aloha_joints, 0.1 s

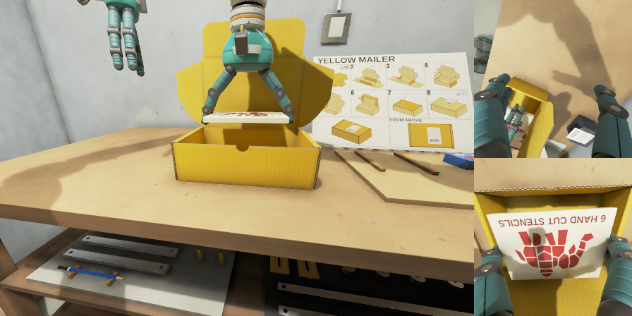R joints 138 23 -110 64 126 -73 -35, 556 60 107, 0 -1 -100, -5 100 -1, 126, tips 0 -82 141, 12 82 142, -12 82 141. L joints 122 73 -80 75 104 -100 -122, 584 313 209, 0 0 -100, 89 45 0, 126, tips 0 75 145, 12 -74 147, -12 -74 147. Torso joints 392. Base. Head 10 20. Camera 188 16 158, 93 16 -34, 17 -99 0
[2.128, 1.267, -1.392, 1.315, 1.815, -1.737, -2.137, 1.00, 0.000, 0.075, 0.145, 0.012, -0.074, 0.147, -0.012, -0.074, 0.147, 2.412, 0.409, -1.920, 1.110, 2.205, -1.281, -0.610, 1.00, 0.000, -0.082, 0.141, 0.012, 0.082, 0.142, -0.012, 0.082, 0.141, 0.392, 0.000, 0.000, 0.000, 0.173, 0.349]

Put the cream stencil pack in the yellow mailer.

[2.128, 1.268, -1.391, 1.314, 1.815, -1.736, -2.138, 1.00, 0.000, 0.074, 0.145, 0.012, -0.074, 0.147, -0.012, -0.073, 0.147, 2.413, 0.409, -1.920, 1.113, 2.203, -1.277, -0.607, 1.00, 0.000, -0.068, 0.147, 0.012, 0.067, 0.147, -0.012, 0.074, 0.145, 0.392, 0.000, 0.000, 0.000, 0.172, 0.349]
